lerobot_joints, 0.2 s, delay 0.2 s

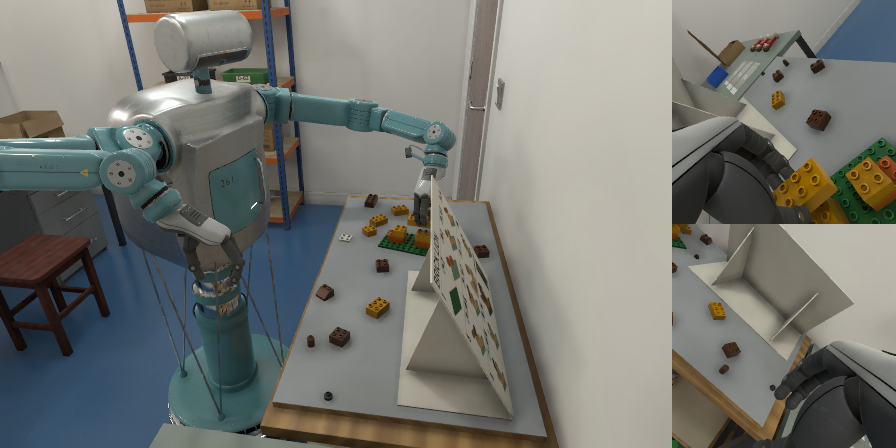R joints 59 110 -45 137 90 -50 21, 373 -370 226, 0 -1 -100, 97 26 0, 43, tips 15 18 125, 21 76 125, 4 76 125. L joints 86 36 -80 62 115 -71 -68, 588 196 108, 1 -2 -100, -7 100 -2, 26, tips 15 -27 124, 21 -67 125, 4 -68 125. Torso joints 271. Base. Camera 855 -857 659, -40 79 -47, 90 43 -4
{"right_j1.pos": 58.7, "right_j2.pos": 110.5, "right_j3.pos": -45.3, "right_j4.pos": 136.9, "right_j5.pos": 90.5, "right_j6.pos": -49.6, "right_j7.pos": 21.4, "right_grip.pos": 45, "right_thumb_x.pos": 15.2, "right_thumb_y.pos": 17.6, "right_thumb_z.pos": 124.6, "right_index_x.pos": 21.0, "right_index_y.pos": 75.7, "right_index_z.pos": 125.1, "right_middle_x.pos": 4.2, "right_middle_y.pos": 76.4, "right_middle_z.pos": 124.8, "left_j1.pos": 86.4, "left_j2.pos": 36.3, "left_j3.pos": -79.6, "left_j4.pos": 61.9, "left_j5.pos": 114.5, "left_j6.pos": -70.6, "left_j7.pos": -68.1, "left_grip.pos": 27, "left_thumb_x.pos": 15.4, "left_thumb_y.pos": -26.5, "left_thumb_z.pos": 124.0, "left_index_x.pos": 20.6, "left_index_y.pos": -67.1, "left_index_z.pos": 125.4, "left_middle_x.pos": 3.6, "left_middle_y.pos": -68.0, "left_middle_z.pos": 124.9, "t1.pos": 270.6, "forward.pos": 0.0, "left.pos": 0.0, "turn_left.pos": 0.0}

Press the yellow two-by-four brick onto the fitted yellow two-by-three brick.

{"right_j1.pos": 58.7, "right_j2.pos": 110.4, "right_j3.pos": -45.3, "right_j4.pos": 136.8, "right_j5.pos": 90.5, "right_j6.pos": -49.6, "right_j7.pos": 21.3, "right_grip.pos": 45, "right_thumb_x.pos": 15.1, "right_thumb_y.pos": 17.6, "right_thumb_z.pos": 124.7, "right_index_x.pos": 21.0, "right_index_y.pos": 75.9, "right_index_z.pos": 125.1, "right_middle_x.pos": 4.2, "right_middle_y.pos": 76.6, "right_middle_z.pos": 124.9, "left_j1.pos": 84.9, "left_j2.pos": 33.3, "left_j3.pos": -79.0, "left_j4.pos": 54.8, "left_j5.pos": 114.7, "left_j6.pos": -73.2, "left_j7.pos": -75.3, "left_grip.pos": 12, "left_thumb_x.pos": 18.0, "left_thumb_y.pos": -49.6, "left_thumb_z.pos": 116.9, "left_index_x.pos": 20.2, "left_index_y.pos": -51.3, "left_index_z.pos": 119.8, "left_middle_x.pos": 4.3, "left_middle_y.pos": -61.6, "left_middle_z.pos": 122.3, "t1.pos": 270.6, "forward.pos": 0.1, "left.pos": -0.2, "turn_left.pos": 0.0}
